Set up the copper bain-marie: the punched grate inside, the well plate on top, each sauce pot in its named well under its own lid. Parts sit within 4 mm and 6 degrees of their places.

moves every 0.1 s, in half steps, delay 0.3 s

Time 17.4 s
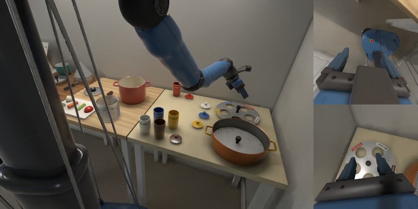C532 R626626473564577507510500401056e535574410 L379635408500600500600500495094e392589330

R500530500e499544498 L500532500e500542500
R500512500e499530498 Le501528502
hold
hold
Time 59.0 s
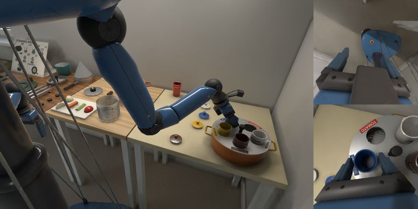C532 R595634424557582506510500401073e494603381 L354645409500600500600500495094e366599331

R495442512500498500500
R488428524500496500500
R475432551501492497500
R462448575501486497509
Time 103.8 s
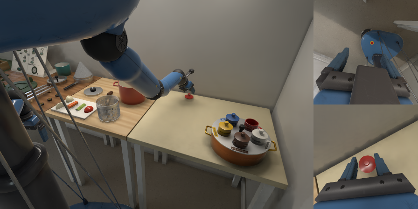C532 R560646523547571552574500433048e497589423 L354653409500600500600500495094e366607331

R500510500
hold
hold
hold
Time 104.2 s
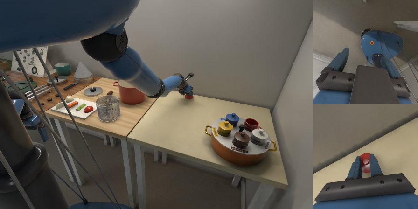C532 R560651524548571552574500433018e497588424 L354653409500600500600500495094e366607331

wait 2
R500486500
R502472495
R512456476500504500500
R522446455500510500500
R534444435500514500500
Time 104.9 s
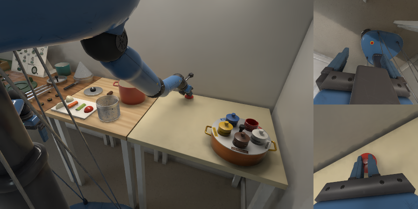C532 R560649524548571552574500433016e497589423 L354653409500600500600500495094e366607331

R542450420500518500500
R547456411500520500500
R548458408500520500500
R548462408500520500500
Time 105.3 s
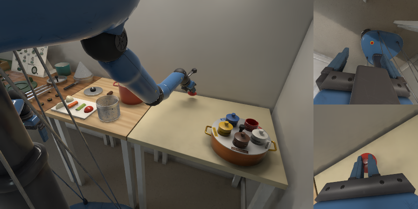C532 R566638513551571549569500427016e496597413 L354653409500600500600500495094e366607331

R549464407499522498500
R550466405499524498500
R549470403500524500500
R549472403498524501500
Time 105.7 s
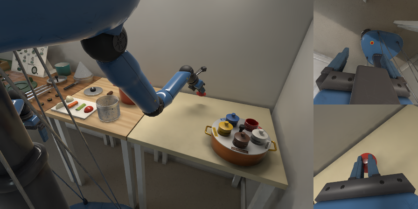C532 R576629493558571541557501418016e496602404 L354653409500600500600500495094e366607331

R550472405498524501500
R549474403500524500500
R549476403500524500500
R549478403499524498500
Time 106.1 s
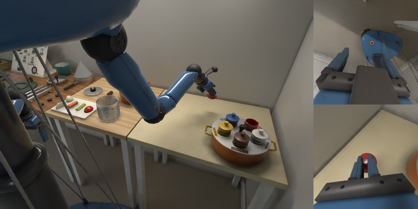C532 R585623475563571531544500410016e497604399 L354653409500600500600500495094e366607331

R547480404499522498500
R547482402500522500500
R548484401500522500500
R549488403500520500500
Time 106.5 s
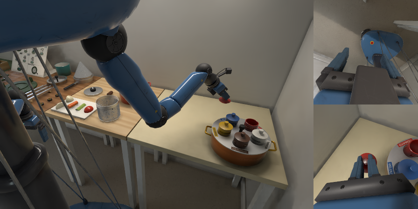C532 R596618453568571520527500404016e500605393 L354653409500600500600500495094e366607331

R546496405500520500500
R541504414500518500500
R536512425497516499500
R524518450497510499500
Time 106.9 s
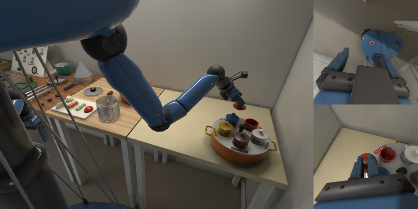C532 R607615432570571509512501401016e504605388 L354653409500600500600500495094e366607331

R512520476500506500500
R503514492
hold
hold
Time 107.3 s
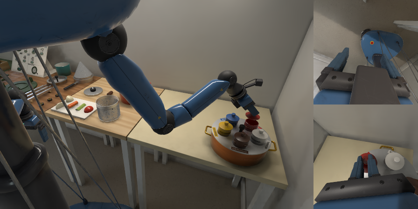C532 R615617416571571500501500400016e506605384 L354653409500600500600500495094e366607331

hold
R500506500
R501512502
R501516502499500498500
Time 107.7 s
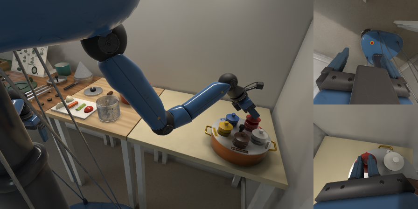C532 R615619415571571500499500400016e506605383 L354653409500600500600500495094e366607331

R500516500
R500514500
R499512498500500500519
R499508498
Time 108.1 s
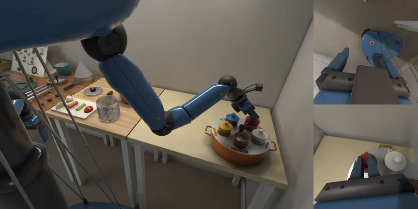C532 R616622415571571499499500400016e506606383 L354653409500600500600500495094e366607331

hold
hold
hold
hold
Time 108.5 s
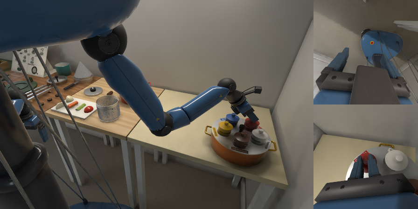C532 R616624415571570499499500400032e505606383 L354653409500600500600500495094e366607331

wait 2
R496488500
R488474499
R471458492500498500500
R453448488500496500540
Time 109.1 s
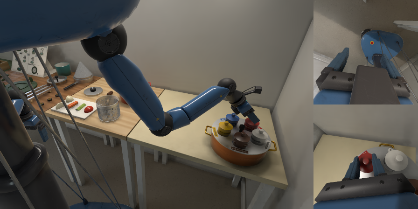C532 R615624415571570499499500400035e505606383 L354653409500600500600500495094e366607331

R438446484500496500540
R427448484501496502540
R423452481501494502540
R422456479500494500537
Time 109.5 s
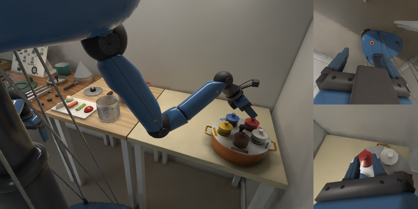C532 R608614413571570501501500400036e502608382 L354653409500600500600500495094e366607331

R425462480500496500500
R431466484498496501500
R449476488
R467486492
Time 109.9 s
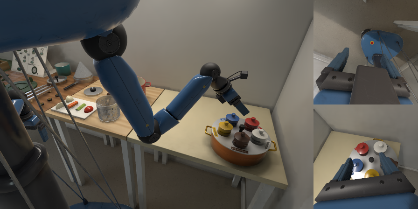C532 R589603408571570504505501400082e492612378 L354653409500600500600500495094e366607331

R485494497
hold
hold
hold
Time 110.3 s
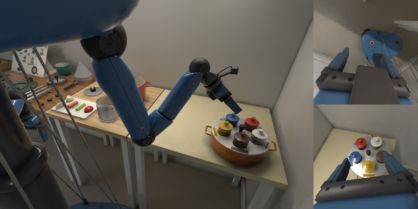C532 R581599406571570505507500400094e488613376 L354653409500600500600500495094e366607331

hold
hold
hold
hold
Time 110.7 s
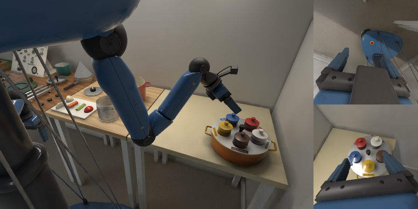C532 R581599406571571504507500400094e488613376 L354653409500600500600500495094e366607331

hold
hold
hold
hold
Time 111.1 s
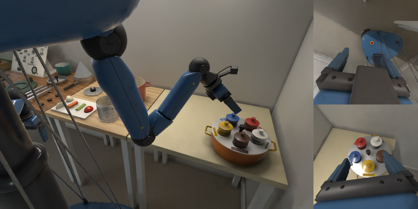C532 R581599406571571504507500400094e488613376 L354653409500600500600500495094e366607331

done
